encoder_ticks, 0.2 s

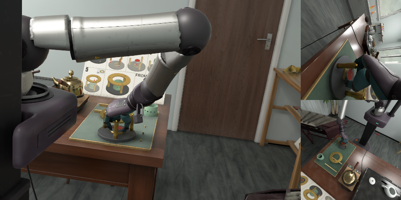R joints 72 80 55 97 -19 31 -134, 520 -107 821, 50 4 -86, -7 100 1, 20, tips 15 23 124, 15 71 125, 6 45 62, -10 42 56, -22 41 51. Torso joints 737. Camera -585 -377 1271, 95 14 -28, 18 -98 11
2863,2962,2671,3155,1834,2403,520,20,15,23,124,15,71,125,6,45,62,-10,42,56,-22,41,51,737

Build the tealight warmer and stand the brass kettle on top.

2862,2963,2670,3154,1833,2403,519,18,16,23,124,16,71,125,6,44,63,-10,42,56,-21,40,52,737
